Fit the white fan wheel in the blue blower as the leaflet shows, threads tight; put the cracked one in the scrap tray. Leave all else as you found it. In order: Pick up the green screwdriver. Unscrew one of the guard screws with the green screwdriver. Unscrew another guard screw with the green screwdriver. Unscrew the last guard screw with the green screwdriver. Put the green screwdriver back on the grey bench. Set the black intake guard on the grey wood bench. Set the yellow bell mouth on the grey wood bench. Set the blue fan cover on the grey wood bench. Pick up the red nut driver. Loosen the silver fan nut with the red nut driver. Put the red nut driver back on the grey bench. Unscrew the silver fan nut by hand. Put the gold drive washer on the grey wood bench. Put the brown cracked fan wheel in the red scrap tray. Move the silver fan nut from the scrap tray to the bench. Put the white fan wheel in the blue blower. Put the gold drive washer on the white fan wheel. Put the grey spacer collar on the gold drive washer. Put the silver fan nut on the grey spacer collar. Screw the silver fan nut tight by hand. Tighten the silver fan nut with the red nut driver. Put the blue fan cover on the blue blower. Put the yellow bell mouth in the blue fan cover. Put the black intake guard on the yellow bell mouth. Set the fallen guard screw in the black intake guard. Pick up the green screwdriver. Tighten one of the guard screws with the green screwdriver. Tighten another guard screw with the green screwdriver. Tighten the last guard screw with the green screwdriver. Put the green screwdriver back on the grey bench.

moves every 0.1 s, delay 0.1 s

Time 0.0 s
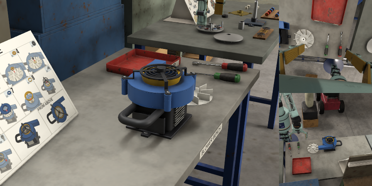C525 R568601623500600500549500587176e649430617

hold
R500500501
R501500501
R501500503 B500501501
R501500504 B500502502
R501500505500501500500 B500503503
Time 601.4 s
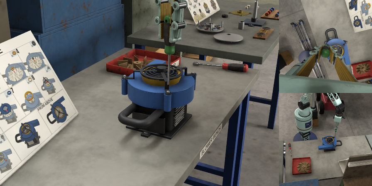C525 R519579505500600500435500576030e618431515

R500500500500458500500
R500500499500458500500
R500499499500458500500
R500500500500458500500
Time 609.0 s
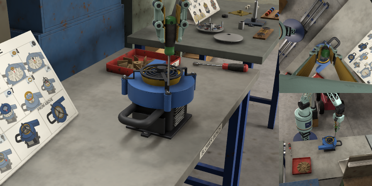C525 R519581505500600500402500479030e617431515

R500505500500495500500
R500504500500525500500
R500504500500541500500
R500504500500544500500
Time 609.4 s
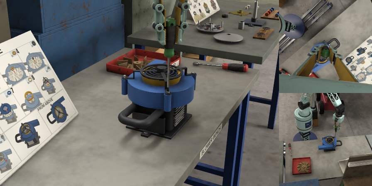C525 R519581505500600500402500482030e617431515

R500504501500544500500
R500504501500543500500
R500504501500543500500
R500504500500543500500
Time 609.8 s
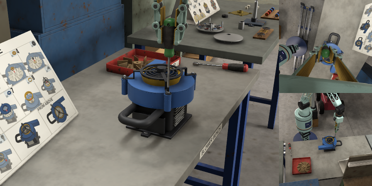C525 R519581505500600500409500542030e617431515

R500504500500543500500
R500504500500544500500
R501504500500544500500
R500504500500543500500
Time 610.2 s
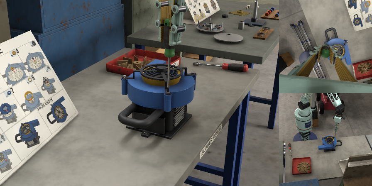C525 R519581505500600500451500587030e617431515

R500504500500543500500
R500504500500543500500
R500504500500543500500
R500504500500543500500
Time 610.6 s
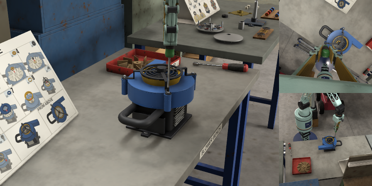C525 R519581505500600500510500600030e617431515

R500504500500543500500
R500504500500544500500
R500504500500544500500
R501504500500543500500
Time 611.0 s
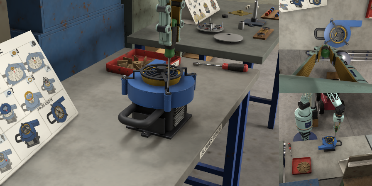C525 R519581505500600500566500576030e617432515

R500504500500543500500
R500504500500544500500
R500504500500544500500
R500504500500543500500
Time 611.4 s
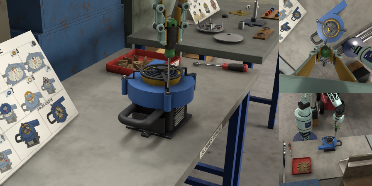C525 R519582505500600500597500524030e617431515

R500504500500543500500
R500504500500544500500
R500504500500544500500
R500504500500543500500
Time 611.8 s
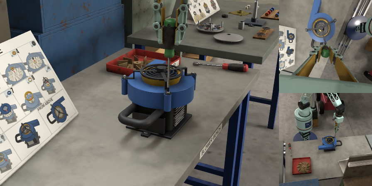C525 R519582505500600500593500463030e617431515

R500504500500543500500
R500504500500543500500
R500504500500544500500
R500504500500539500500
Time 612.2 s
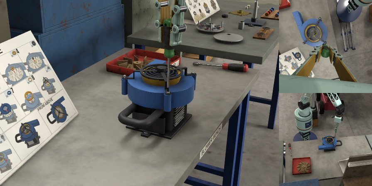C525 R519582505500600500555500417030e617431515

R500504500500523500500
hold
hold
R500499500
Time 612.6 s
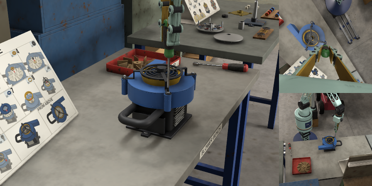C525 R519582505500600500531500405030e617431515

R500494500500498500500
R500493500500484500500
R501496500500468500500
R500500500500459500500
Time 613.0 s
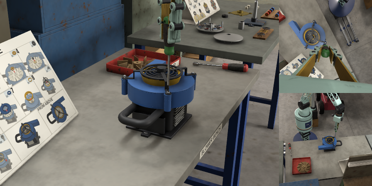C525 R519580505500600500545500411030e618431515

R500500500500458500500
R500500500500458500500
R500500500500458500500
R500500500500458500500
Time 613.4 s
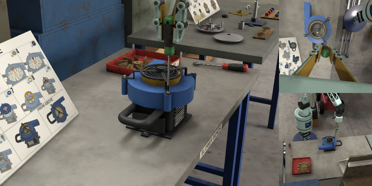C525 R520580505500600500588500453030e618431515

R500500500500458500500
R500500501500458500500
R500500501500458500500
R500499500500458500500
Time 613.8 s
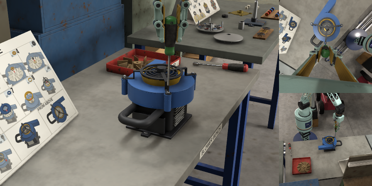C525 R519580505500600500599500513030e618431515

R500499500500458500500
R500500500500458500500
R500500500500458500500
R500500500500459500500
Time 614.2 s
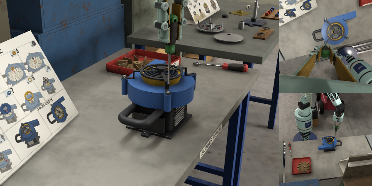C525 R519580505500600500574500568030e618431515

R500500500500459500500
R500500500500458500500
R500500500500458500500
R500499500500458500500
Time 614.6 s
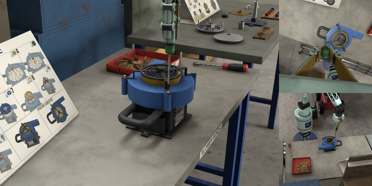C525 R519580505500600500522500598030e618431515

R499500500500458500500
R499500500500458500500
R500500500500458500500
R500500500500458500500
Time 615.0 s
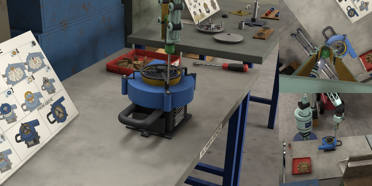C525 R519580505500600500461500592030e618431515

R500500500500458500500
R500500500500458500500
R500499500500458500500
R500499500500458500500
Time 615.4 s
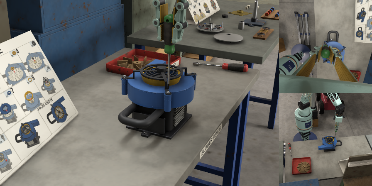C525 R519580505500600500415500553030e618431515

R500500500500458500500
R500501500500458500500
R500504500500458500500
R500507499500458500500
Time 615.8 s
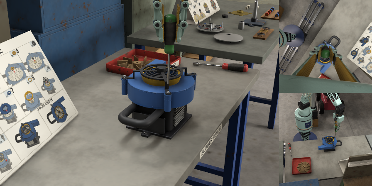C525 R519580505500600500400500494030e618431515

R500508499500466500500
R500505500500496500500
R500501501500526500500
R500500501500540500500
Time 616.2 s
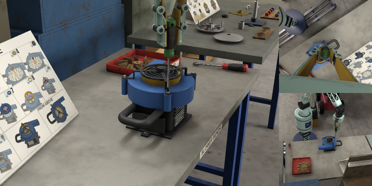C525 R519583505500600500405500469030e616432515

R500500500500542500500
R500500500501542500500
R500500500501542500500
R500500500500542500500
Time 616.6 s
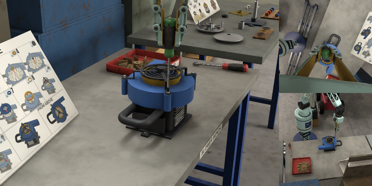C525 R519583505500600500404500529030e616432515

R500500501500542500500
R500500501500542500500
R500500500500543500500
R500500500501543500500
